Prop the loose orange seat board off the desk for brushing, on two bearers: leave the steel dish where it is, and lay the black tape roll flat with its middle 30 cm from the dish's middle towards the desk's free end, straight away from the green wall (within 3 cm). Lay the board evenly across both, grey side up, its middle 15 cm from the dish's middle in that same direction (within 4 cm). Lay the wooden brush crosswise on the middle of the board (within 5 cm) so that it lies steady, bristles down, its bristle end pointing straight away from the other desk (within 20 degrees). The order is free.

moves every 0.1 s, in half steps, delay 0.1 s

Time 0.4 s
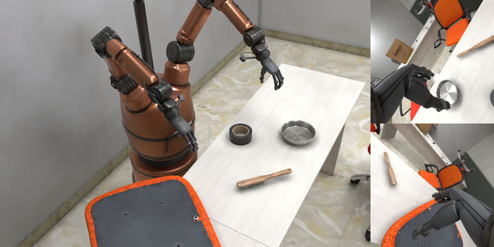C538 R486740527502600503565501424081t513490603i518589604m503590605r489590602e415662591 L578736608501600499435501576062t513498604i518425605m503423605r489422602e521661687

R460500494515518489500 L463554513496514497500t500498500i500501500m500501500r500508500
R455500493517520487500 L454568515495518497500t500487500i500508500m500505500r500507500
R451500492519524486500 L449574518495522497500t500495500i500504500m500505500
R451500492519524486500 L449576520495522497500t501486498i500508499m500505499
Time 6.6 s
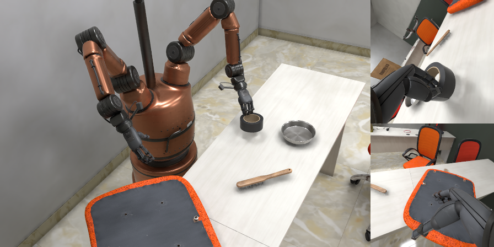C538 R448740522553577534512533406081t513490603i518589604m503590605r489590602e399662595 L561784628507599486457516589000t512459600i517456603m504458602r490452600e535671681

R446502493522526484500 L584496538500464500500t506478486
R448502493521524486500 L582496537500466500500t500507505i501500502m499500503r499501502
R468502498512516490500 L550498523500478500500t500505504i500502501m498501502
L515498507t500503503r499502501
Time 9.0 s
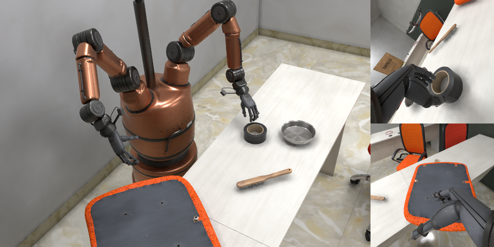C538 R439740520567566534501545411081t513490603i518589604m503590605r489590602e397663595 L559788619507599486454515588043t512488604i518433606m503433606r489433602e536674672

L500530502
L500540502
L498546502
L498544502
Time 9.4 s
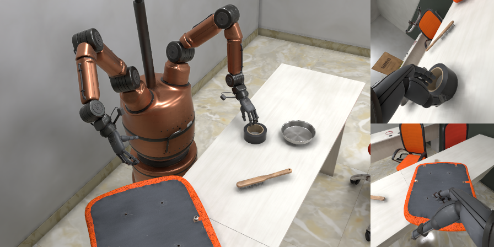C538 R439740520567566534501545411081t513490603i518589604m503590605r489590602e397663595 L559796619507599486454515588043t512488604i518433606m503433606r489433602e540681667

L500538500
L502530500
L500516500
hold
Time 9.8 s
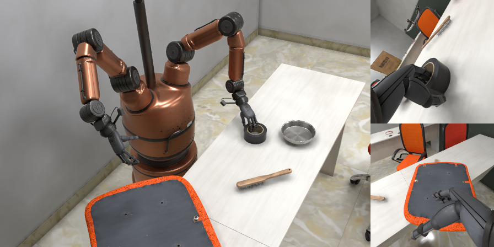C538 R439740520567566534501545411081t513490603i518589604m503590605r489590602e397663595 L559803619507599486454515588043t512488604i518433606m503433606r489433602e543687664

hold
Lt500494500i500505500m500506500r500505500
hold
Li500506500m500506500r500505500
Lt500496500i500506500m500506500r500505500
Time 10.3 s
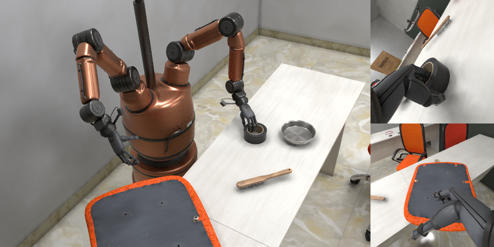C538 R439740520567566534501545411081t513490603i518589604m503590605r489590602e397663595 L559803619507599486454515588034t512484604i518437606m503438606r489437602e543686664

Lt500496500i500506500m500506500r500505500
Li500506500m500506500r500505500
Lt500496500i500500499m500506499r500506500
Lt500496500m500506499r500506500
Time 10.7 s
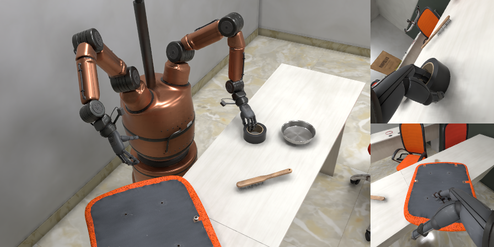C538 R439740520567566534501545411081t513490603i518589604m503590605r489590602e397663595 L559803619507599486454515588023t512480604i518444606m503446606r489443602e543686664

Lt500496500i500498500m500505500r500506500
Lt500496500m500505500r500501500
Lt500499500i500499500m501500500r500501499
Lt501486496i500507498m501503498r501503499
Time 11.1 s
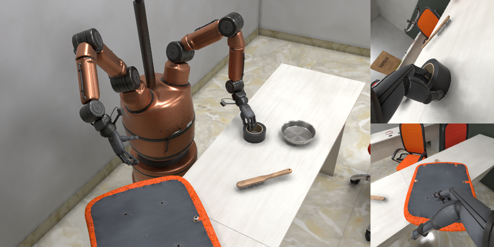C538 R439740520567566534501545411081t513490603i518589604m503590605r489590602e397663595 L559803619507599486454515588019t513477605i518442605m503451606r489447603e543686664

Lt503472489i499515496m501507496r501505498
Lt504464481i499519493m500511494r501506498
L500496500t503467483m500512494r501506498
L500488500t501473488i500515495m501512495r500505498
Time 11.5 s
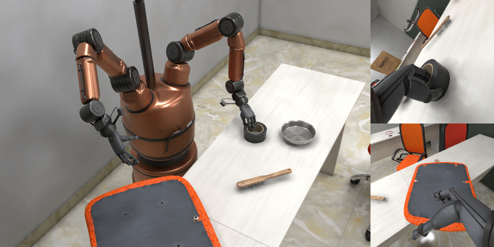C538 R439740520567566534501545411081t513490603i518589604m503590605r489590602e397663595 L559803619507599486454515588012t514472604i516446604m503450605r490448602e543686664

L500474500t500478491i501513496m501510496r500504499
L500452500t499477490
L500436502
L500438502t500473488i500515495m501511495r501505498
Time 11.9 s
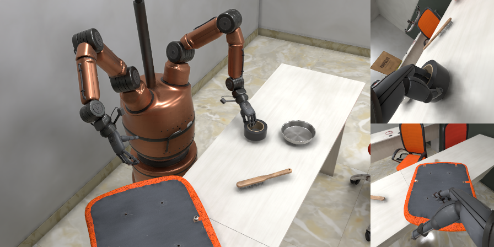C538 R439740520567566534501545411081t513490603i518589604m503590605r489590602e397663595 L559795619507599486454515588013t515473604i517445605m503451605r489449602e538678669

L498450500t500470485i500517493m501512494
L500470500t501467482i500519492m501513493r501506498
L500490500
Lt500467482
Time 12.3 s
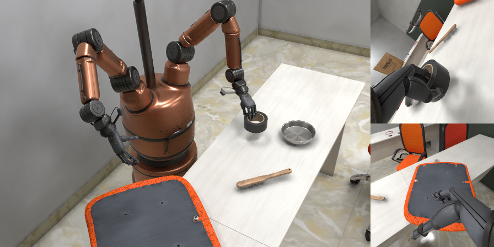C538 R439740520567566534501545411081t513490603i518589604m503590605r489590602e397663595 L559786619507599487454515588012t515473604i519446605m503451605r490449602e535673673

Li498518493
L502498500
R494500501502504498500 L509496506498496500500
R486500499505506495500 L520494512498492500500
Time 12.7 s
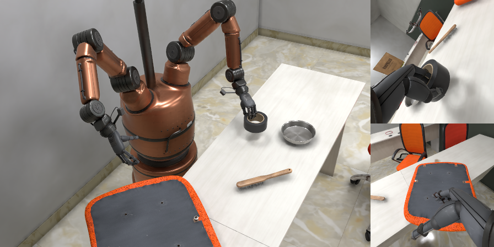C538 R439740520567566534500545411081t513490603i518589604m503590605r489590602e397663595 L559786619507599486454515587012t515473604i517446605m503451605r490449602e535673674

R476500499510512492500 L538492522500486498500
R466500497514518491500 L557488530500478498500
R458502496517520487500 L572488537500472500500
R452502494520524484500 L583490545500468500500t499468483
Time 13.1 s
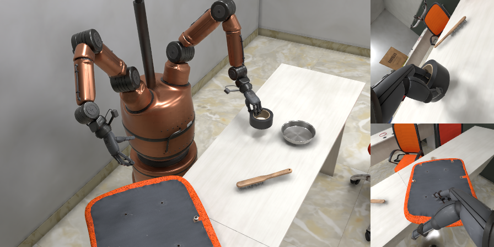C538 R433740520574559531494553415081t513490603i518589604m503590605r489590602e395664594 L569785625509599487443516581012t515473604i517446605m503451605r490449602e535673677

R448502495522526484500 L590490549500464500500
R448502495522526484500 L590492549500464500500
R450502496520526484500 L588496547500466498500
R450502496520524484500 L588498549500466498500
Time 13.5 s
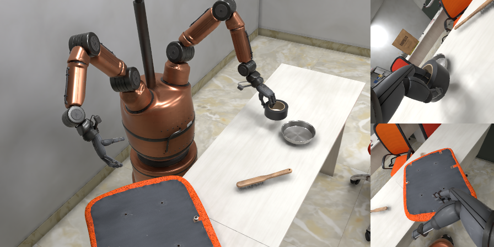C538 R422740518586544524486567427081t513490603i518589604m503590605r489590602e393666593 L589783636512599490424515563012t515473604i517446605m503451605r490449602e538674679

R450502496522524484500 L588498547500464500500
R450502496522526484500 L588500549500464500500
R450502496521526486500 L590502549500466498500
R452502496521526486500 L588506547500466498500
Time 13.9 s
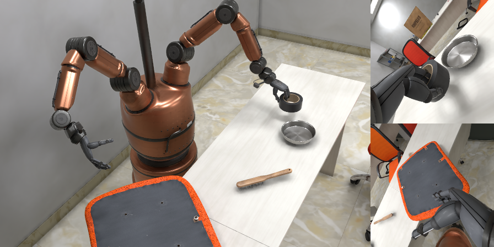C538 R411740517595530512482579442081t513490603i518589604m503590605r489590602e390668591 L609783647514599494410515540012t515473604i517446605m503451605r490449602e542679678

R452502496520526484500 L586510546500466498500
R450502496520524484500 L586514546500466498500t498468483m501514493
R449506498522524484500 L585522546500470500500
R452512496522526484500 L579532543500476500500
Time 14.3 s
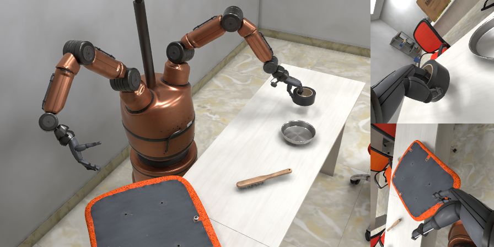C538 R400740515598518497482589459081t513490603i518589604m503590605r489590602e386672589 L628786657515599498402515516012t515473604i517446605m505451605r490449602e548689673

R454528497519526486500 L572542537500484498500
R456546497519524486500 L561548533498490498500
R458566497519522486500 L544546525
R460582498517522487500 L529540516500498498500
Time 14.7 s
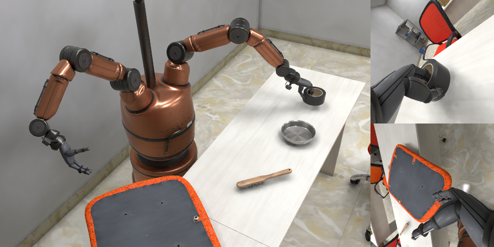C538 R390748514598509480487596477081t513490603i518589604m503590605r489590602e382679584 L643796665515599499401515504012t514473604i518446605m506451605r490448602e556704675

R464594499515520489500 L515528507
R468600498515518489500 L505520503t499475489i500513495m498511494r500505498
R472602498512516490500 Lt498491497i500505498m499504498r500502499
R480602498512514492500 L500500500t500501500i500499500m501499500r500499500
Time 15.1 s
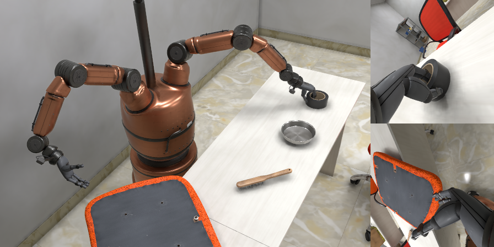C538 R382769513594503467493599490081t513490603i518589604m503590605r489590602e375693577 L646803667515599499401515504013t514474604i518446605m505451605r490448602e557709675

R486602499510512492500 Lt500502500i500497500m501497500r500496500
R488596500510512492500 Lt500504500i500495500m501495500r500495500
R492582500509512496500 Lt499512500i500486501m500484500r500487500
R496562501507508497500 L500500502t498511500i499489501m500487500r500490500
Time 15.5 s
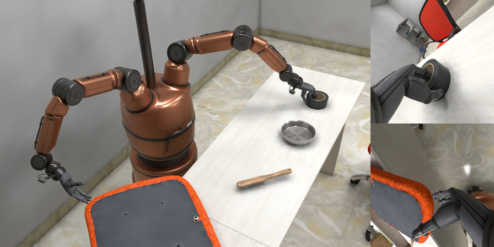C538 R379791513591500458499600498081t513490603i518589604m503590605r489590602e371708572 L646802667516599499401516504021t514478604i518442605m506447605r490444602e557709675

R498532502503504496500 Lt499507500i499496500
R498510500 Lt499502500m498498500
Lt499500500i500502500m499500500
Lm498500500
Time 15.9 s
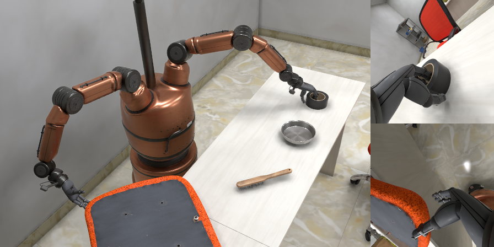C538 R378797513590500456500600500081t513490603i518589604m503590605r489590602e370712571 L646802667516599499401516504040t513487604i517435605m505435605r490435602e558709675

R502498500 L500498500
R506504501 L500488500
R514508503 L498474500
R524512501 L495456497500500502500
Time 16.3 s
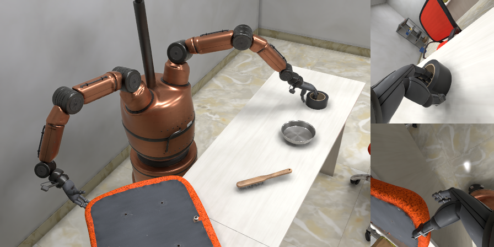C538 R380798513590500456500600500081t513490603i518589604m503590605r489590602e370712571 L646800667516599499401516504039t512487604i518435605m504435605r490435602e557707675

R531514496 L489442492497500504500t500506500i500494500m500494500r500494500
R535510491 L477434483493500505500t500518500i500482500m500482500r500484500
R536504485500502500500 L463432472488498508500t500523499i500479500m500477500r500477500
R537500481 L447440459483496511500m500482500r500482499
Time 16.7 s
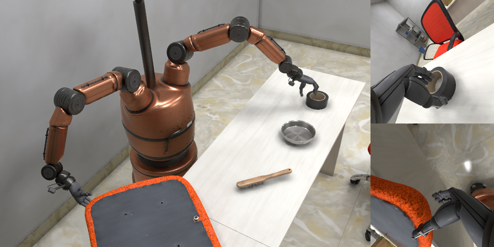C538 R387800511589500455500600500081t513490603i518589604m503590605r489590602e372712569 L641786663512599494401512503071t512502605i518419606m503419606r490419603e552695676

R536500483 L435452450479496514500i500492498m500491499
R532500484 L430462445476496516500
R523498488t500505501i500495501m500495500r500495500 L428464444478494518500r500499500
R513498495 L424468442478494518500i500499500
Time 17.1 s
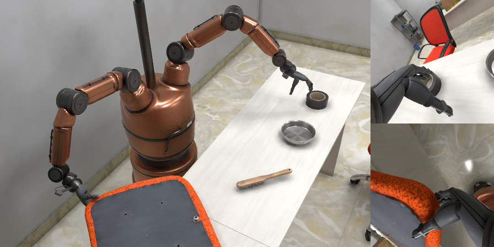C538 R394800508589500455500600500081t513491604i518587605m503588605r489588602e375712568 L625777650502598478400501498081t512511603i518411604m503410605r490410602e544682677

Rt500505501i500494501m500495500r500495500 L422474441478494520500
Rt500506500i500495500m500495500r500495500 L424482442480494520500
Ri500495500m500495500r500495500 L423486439479496522500
Rt500505500i500496500m500495500r500495500 L423492439479496522500
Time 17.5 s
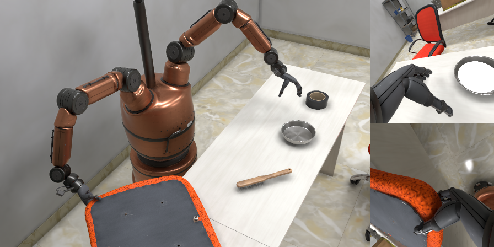C538 R395800507589500455500600500069t513499604i518579606m503581605r490581602e376711567 L608772636488592462401485494081t512511603i518411604m503410605r490410602e537674678

Rt500505500i500496500m500495500r500495500 L423494439481494523500
Rt500506500i500496500m500495500r500495500 L422498441483494523500
Rt500505500i500501500m500495500r500495500 L421500439483496525500
Rt500505500m500495500r500495500 L423502439483496525500
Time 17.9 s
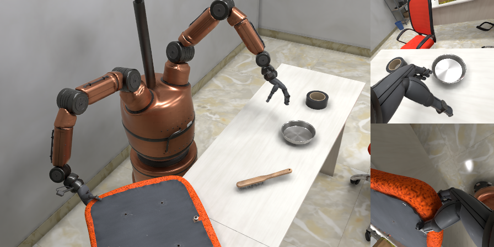C538 R395801507589500455500600500060t513504604i518578605m503576605r490575602e376711567 L590771622475582449406467494081t512511603i518411604m503410605r490410602e534671678

R500498500t500501500i500499500m500499500r500496500 L423502439485494525500
Rt500516499i500490500m500496499 L421500437487494526500
Rt502531495i500481500m500491499r500496500 L421502437487496526500
Rt503541489i499476498m500487498r500494500 L421502439489496526500
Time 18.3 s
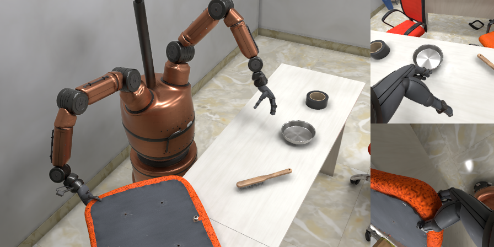C538 R395800507589500455500600500057t513507604i518577605m503575605r490573602e376711567 L572771608462570439414449495081t512511603i518411604m503410605r490410602e533671675

Rt503539490 L423502439488496528500
Rt503540488i500475497m500485498 L423502437490496529500
Rr501494500 L423502439492494529500
L419502438492496529500
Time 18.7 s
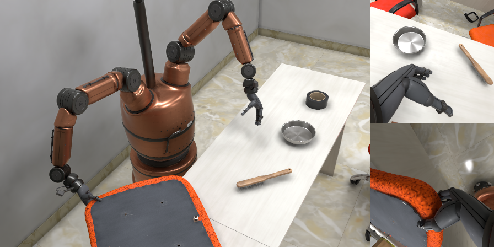C538 R395800507589500455500600500055t513507605i518576605m503574605r489572602e376711567 L554772594451555432428431496081t512511603i518411604m503410605r490410602e532672670

L419502436492496529500
R500498500 L421502437494496529500
R500494500 L423500437496496528500
R500490498502500500500 L421502437496496528500
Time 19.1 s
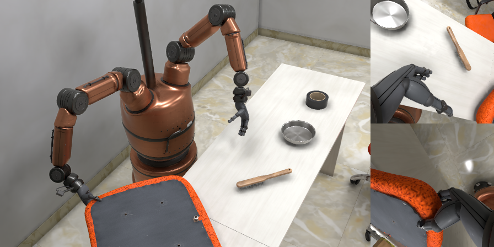C538 R395800507589500455500600500055t513508604i518576605m503575605r490573602e376711568 L536772579443540429445417497081t512511603i518411604m503410605r490410602e532676662

R500484498 L421504439498498530500
R502480498502500500500 L423508439498498530500
R502480498 L423510439500498529500
R503478496502500500500 L423516439500498529500e502542451
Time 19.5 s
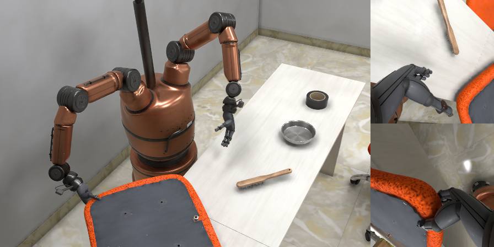C538 R395797507589502455499600502055t513508604i518577605m503575605r490573602e377708568 L518773565437526427465406497081t512511603i518411604m503410605r490410602e531682652

R503478496502500500500 L423524439500498529500e504552450
R502476498502500500500 L426534442502498529500e499558447
R502478498502500498500 L428540442505498527500e491564443
R500482498502500498500 L432542445505500526500e487566444
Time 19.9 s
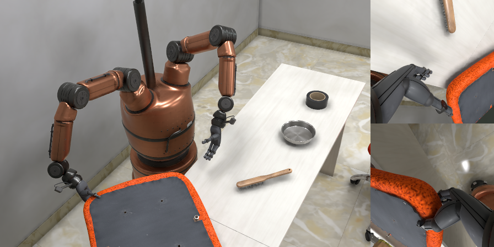C538 R395793506589504455498600505055t514508605i518577605m503575605r490573602e378704568 L502780552433513427486401495081t512511603i518411604m503410605r490410602e531694640

R500486500 L436544452503500523500e484564448
L447538461502500521500e483558456
Rt501539489m501485498r500494499 L459530469503500515500e484546468
L479516483502500509500e491526484
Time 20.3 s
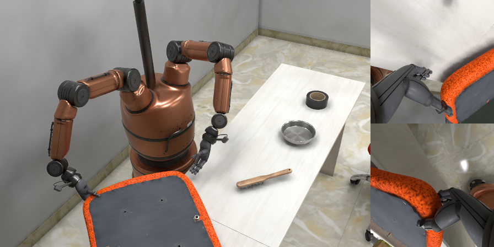C538 R395792506589505455497600505055t514508605i518577605m503575605r490573602e379703568 L490788542432505427502400492081t512511603i518411604m503410605r490410602e527707630

R500496500497500495500
hold
R500496502498500498500
L500500502
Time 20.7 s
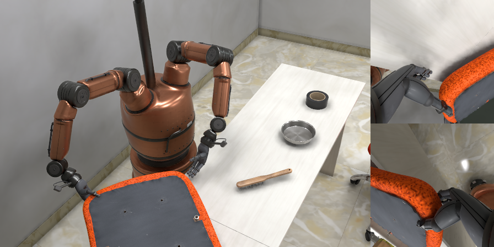C538 R395791506589504455498600505056t514508605i518577605m504575605r490572602e378703568 L489789541432504427503400492081t512511603i518411604m503410605r490410602e527708630

hold
R500496502t500539489r500493500
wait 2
R500496502 L498502491500498500500
L492506480
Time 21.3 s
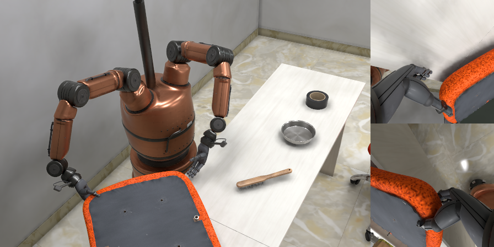C538 R395791506589504455498600505056t514508605i518577605m504575605r490572602e379703569 L489789541432504427503400492081t512511603i518411604m503410605r490410602e526709629

L487512465498496498500
L483516454
L477514454498496500500
Rt499539489 L472508458
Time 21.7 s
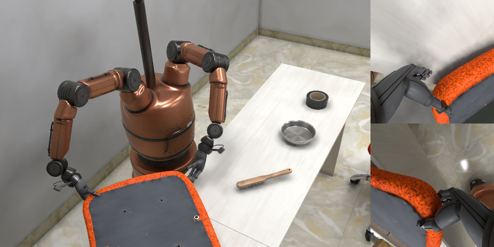C538 R395791506589504455498600505056t514508605i518577605m504575605r490572602e379703569 L485792532434504425502400493081t512511603i518411604m503410605r490410602e520714623

L471504461
L470500465
L473498470
L478500477
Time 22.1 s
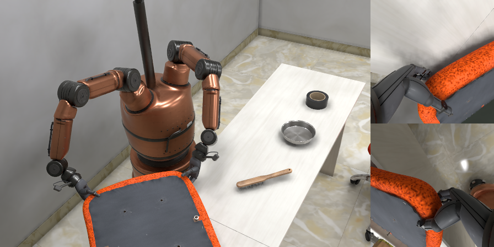C538 R395791506589504455498600505056t514508605i518577605m504575605r489572602e379703569 L478793523434504425502400493081t512511603i518411604m503410605r490410602e511719618

L488500489
hold
hold
L500498500t500495501i500505501m500505500r500505500
hold
